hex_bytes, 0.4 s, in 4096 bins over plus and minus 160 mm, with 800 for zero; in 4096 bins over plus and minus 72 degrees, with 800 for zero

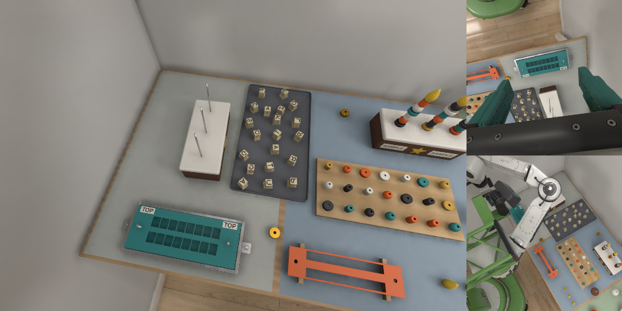R -167 139 -56, 0 100 0, -98 0 21, 94. Base. Head 11 64. Camera 1350, 0 90 43, 100 0 0

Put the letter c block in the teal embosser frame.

449650ABB7F683199F67D800800800800800
